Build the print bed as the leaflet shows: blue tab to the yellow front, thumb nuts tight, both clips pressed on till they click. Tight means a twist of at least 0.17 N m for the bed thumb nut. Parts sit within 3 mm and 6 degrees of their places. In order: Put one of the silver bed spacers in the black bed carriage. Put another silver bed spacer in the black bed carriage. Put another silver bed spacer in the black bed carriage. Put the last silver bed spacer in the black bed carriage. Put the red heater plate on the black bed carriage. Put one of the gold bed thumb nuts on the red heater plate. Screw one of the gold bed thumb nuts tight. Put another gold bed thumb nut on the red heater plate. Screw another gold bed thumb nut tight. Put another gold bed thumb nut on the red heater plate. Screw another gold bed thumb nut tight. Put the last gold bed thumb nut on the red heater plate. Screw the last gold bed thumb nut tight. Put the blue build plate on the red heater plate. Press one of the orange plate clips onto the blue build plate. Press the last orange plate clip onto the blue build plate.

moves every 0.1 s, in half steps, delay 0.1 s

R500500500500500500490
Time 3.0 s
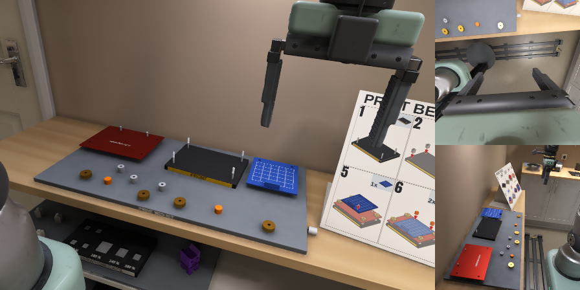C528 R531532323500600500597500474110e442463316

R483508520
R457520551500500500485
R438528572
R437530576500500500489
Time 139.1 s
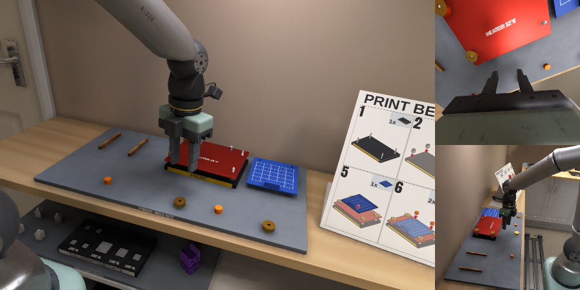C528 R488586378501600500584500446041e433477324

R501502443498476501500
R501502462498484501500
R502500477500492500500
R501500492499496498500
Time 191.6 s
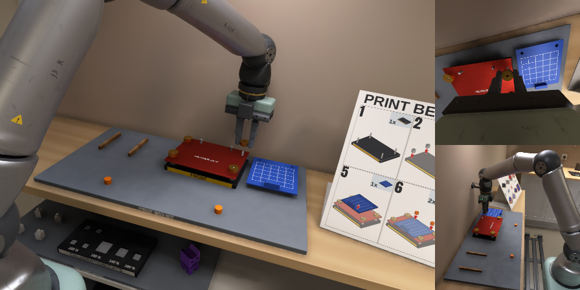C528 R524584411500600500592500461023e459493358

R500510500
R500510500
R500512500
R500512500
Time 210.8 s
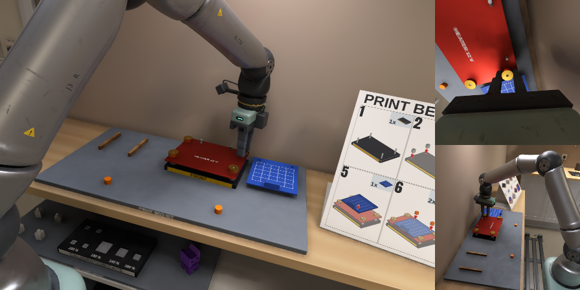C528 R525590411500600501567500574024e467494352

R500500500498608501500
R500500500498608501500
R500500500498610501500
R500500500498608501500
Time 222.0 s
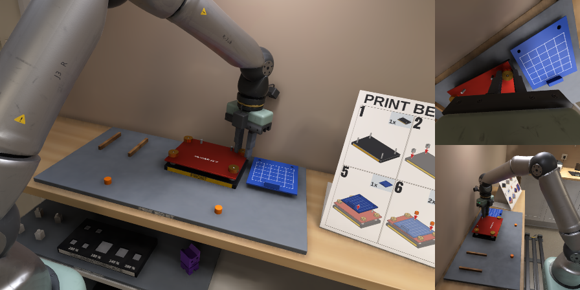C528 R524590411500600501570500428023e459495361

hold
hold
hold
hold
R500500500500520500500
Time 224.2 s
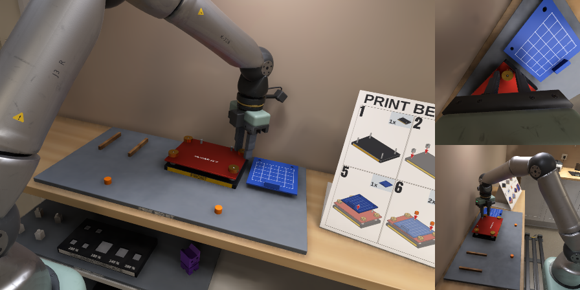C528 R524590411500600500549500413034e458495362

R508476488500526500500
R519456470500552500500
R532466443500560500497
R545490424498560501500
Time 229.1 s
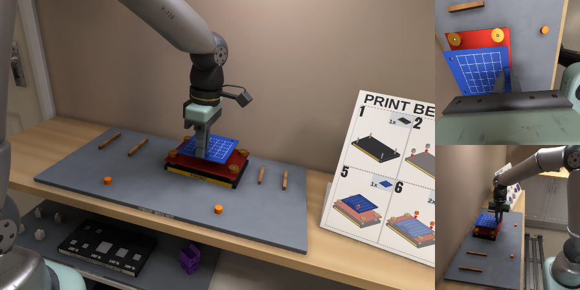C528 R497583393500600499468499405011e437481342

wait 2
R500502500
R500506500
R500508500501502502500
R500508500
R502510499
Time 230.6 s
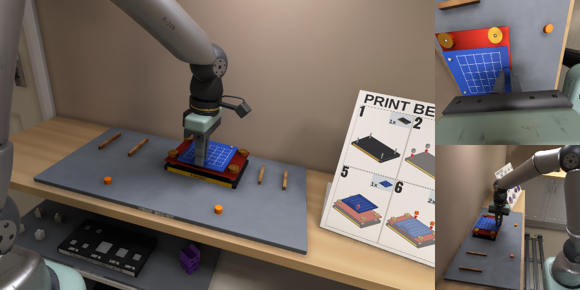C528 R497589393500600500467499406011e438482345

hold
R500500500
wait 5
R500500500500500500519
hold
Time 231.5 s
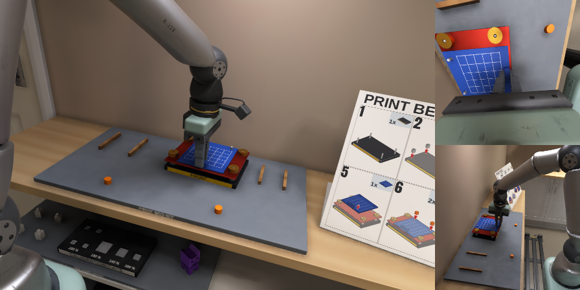C528 R497589393500600499467499406016e438482345

hold
hold
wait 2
R507480483
R514462464500500500503
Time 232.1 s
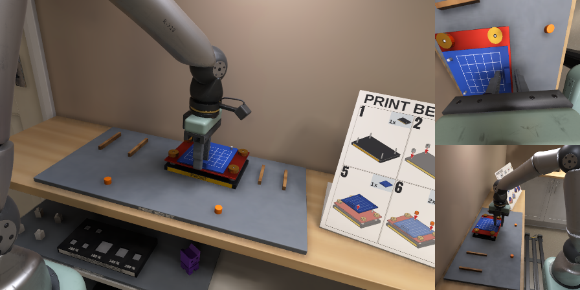C528 R498588392500600499467499406030e438482344

R524474439
R531496423
R531506417500500500500
R528506423
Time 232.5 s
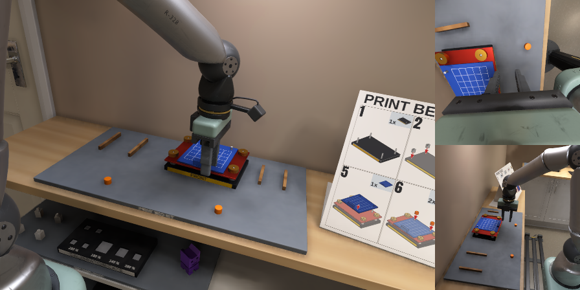C528 R504585376500600500467500406033e438479336

R524506436
R519504452
R514502467
R509500479
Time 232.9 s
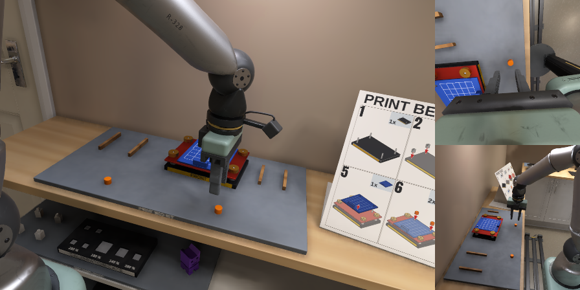C528 R508586365500600500467500406033e439479332

R503500492
hold
hold
hold
hold
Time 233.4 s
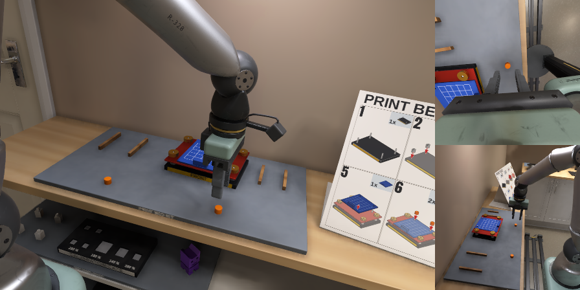C528 R509586364500600500467500406033e439479332

R502524499
R502546499
R502552499
R502546499502500499500
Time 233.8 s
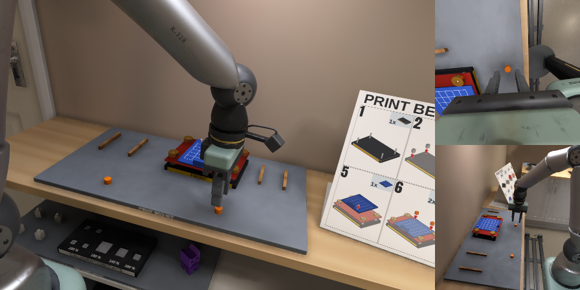C528 R509594364500600500467499406033e442480337

R500534500
R500522500
hold
hold
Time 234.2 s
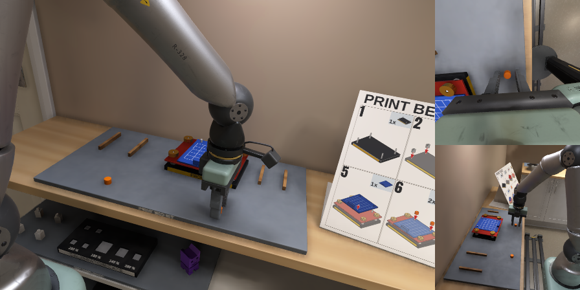C528 R509599364500600500467500406033e444482340

hold
R500500500500500500467
hold
hold
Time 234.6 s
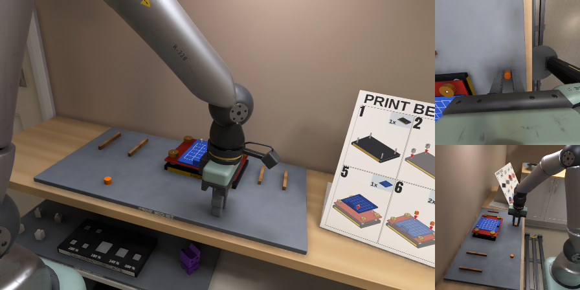C528 R509599364500600500467500406015e444482340

hold
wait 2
R500470500
R500438500
R500424503
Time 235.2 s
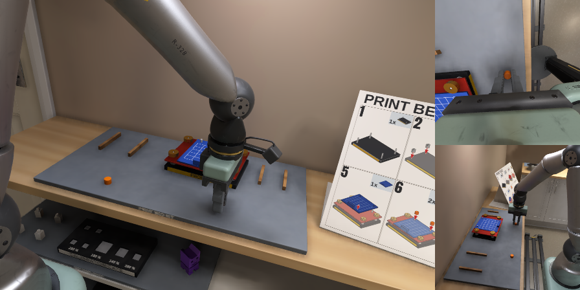C528 R509592364501600500467501406015e441480336

R502430514
R506442540
R508458564
R510478584
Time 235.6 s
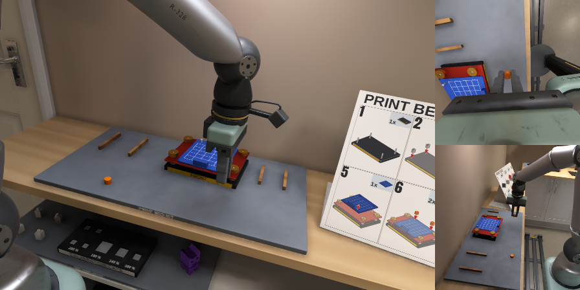C528 R510579372500600500467500406015e439479334

R512492593
R512498599
R510500597
R512500596
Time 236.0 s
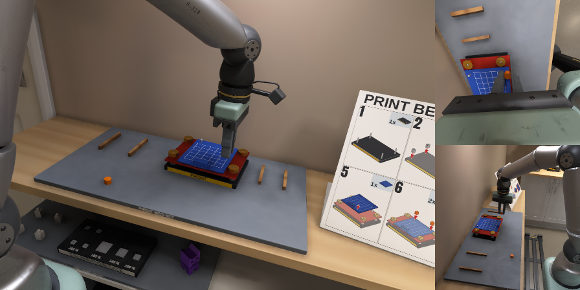C528 R513578393500600500467500406015e443484348

R512500596
R513500594
R511500589
R510508557
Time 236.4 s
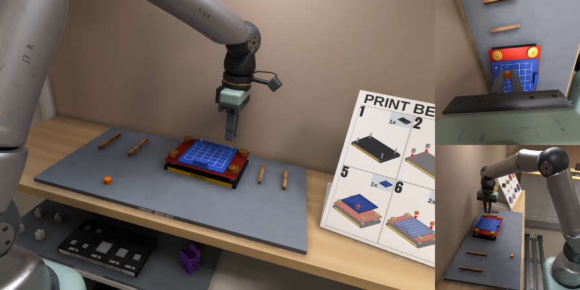C528 R515578413500600500467500406015e447491361

R508514525
R508512506
R504506502
R502504499
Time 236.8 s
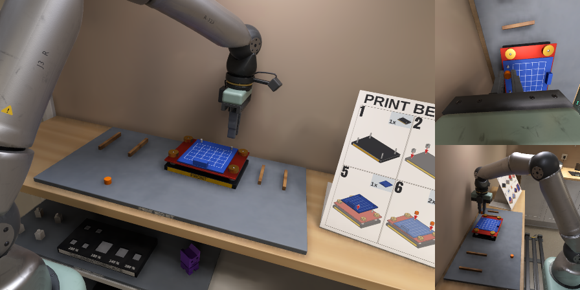C528 R517580417500600500467500406015e449493364

hold
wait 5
R502502499
R502506499498500501500
R502508499
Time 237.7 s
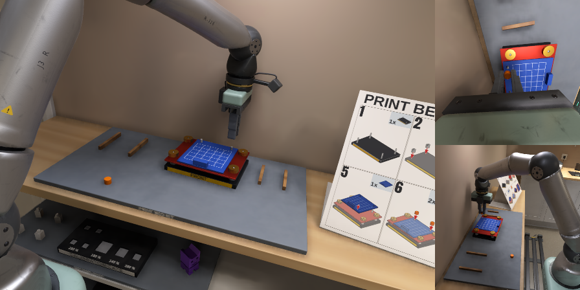C528 R517581416500600500467500406015e449493364

R502510499
R503510497
R502510499
R500510500
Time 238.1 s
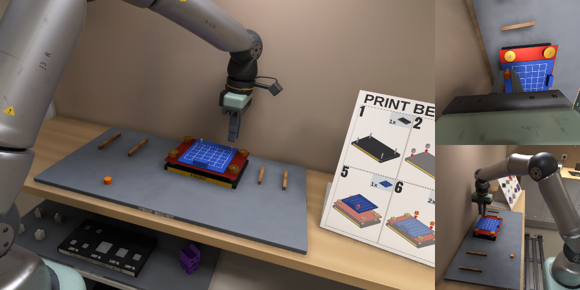C528 R518583416500600500467499406015e450494365

R500510500
R500510500
R500510500
R500510500
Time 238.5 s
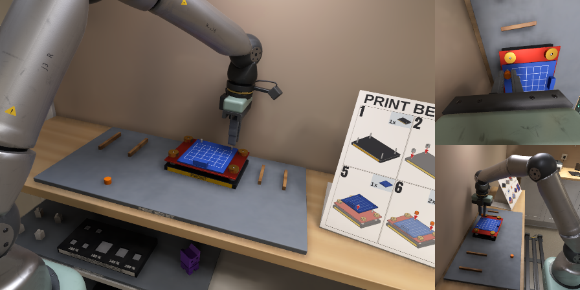C528 R518585416500600500467499406015e450494366

R500510500
R500510500
R500510500
R500510500
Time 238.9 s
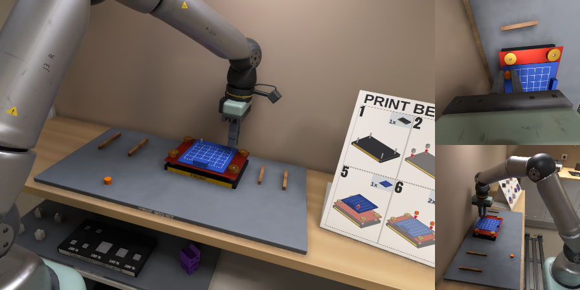C528 R518587416500600500467500406015e450495366

R500514500
R500500500
hold
hold
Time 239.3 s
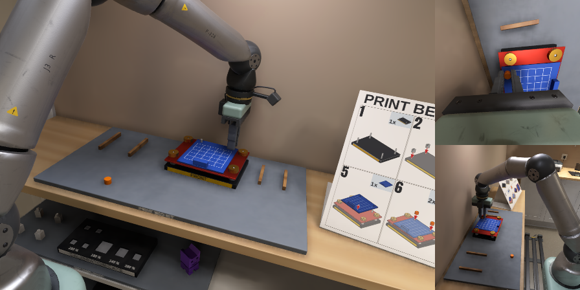C528 R517588416499600499467499406015e450495366

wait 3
R500502500
R500506500
R500510500
R500500500
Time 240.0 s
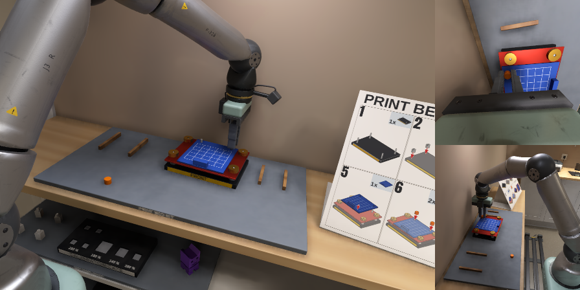C528 R518587416500600500467500406015e451495366

hold
hold
hold
hold
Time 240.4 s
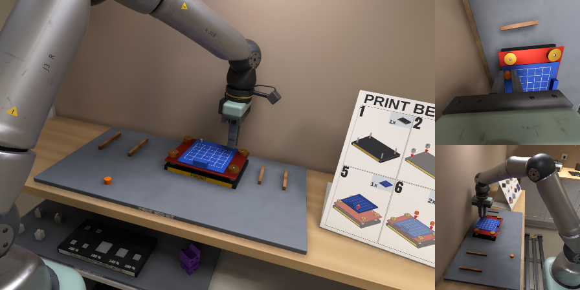C528 R518587416500600500467499406015e450495366

hold
hold
R500502500
R500504500
R500506500
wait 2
R500502500
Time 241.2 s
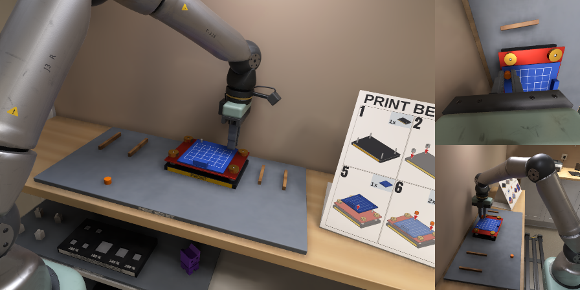C528 R517588416499600500467499406015e451495366

R500502500
R500504500
R500504500
R500506500
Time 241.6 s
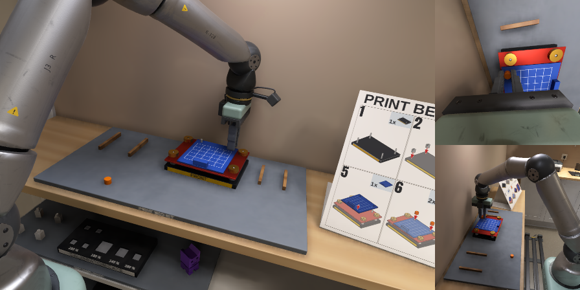C528 R517589416500600500467499406015e451495367

R500506500
R500506500
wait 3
R502506499
hold
R499504498
R497504500
R498506501
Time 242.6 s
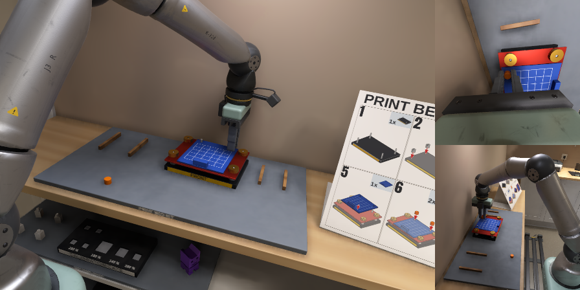C528 R517589416500600500467500406015e451495367

hold
R501506502
R503504503
hold
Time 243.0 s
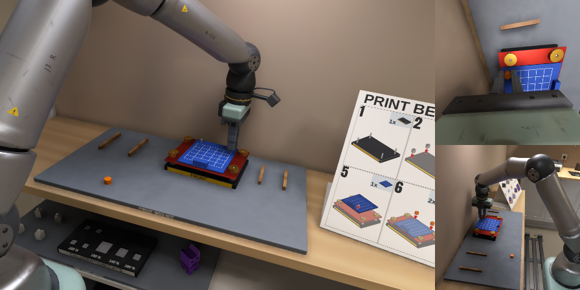C528 R517589416500600499467499406015e451495367

R503506500
hold
R504504499
R505504496
hold
R502506496
R502506493
